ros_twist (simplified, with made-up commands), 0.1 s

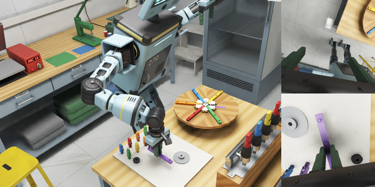R 439 -494 43, -1 0 -100, -11 -99 0, 13. L 276 256 400, 0 0 -100, 0 -100 0, 110. Base. Camera 1028 -1241 1023, -55 62 -56, 78 61 -8

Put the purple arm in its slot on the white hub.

right_twist: {linear: {x: 0.061, y: 0.203, z: 0.127}, angular: {x: 0.00, y: -0.02, z: 0.18}}
right_gripper: {position: 0.000}
left_twist: {linear: {x: 0.000, y: 0.000, z: 0.000}, angular: {x: 0.00, y: 0.00, z: 0.00}}
left_gripper: {position: 0.110}
cmd_vel: {linear: {x: 0.000, y: 0.000}, angular: {z: 0.00}}
